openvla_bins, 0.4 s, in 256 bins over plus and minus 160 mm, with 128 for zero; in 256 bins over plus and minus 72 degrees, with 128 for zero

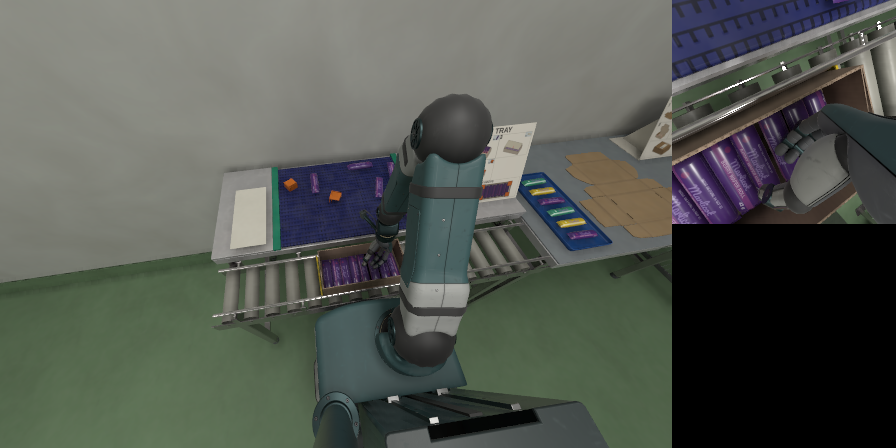R 121 143 810, -52 80 31, 69 18 70, 38, tips 15 20 124, 21 73 125, 4 73 125. Base. Head -7 56. Camera 1610, 0 -56 -83

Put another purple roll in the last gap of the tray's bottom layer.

126 125 124 128 128 128 202 129 111 128 128 150 126 128 145 128 128 128 128 128 128
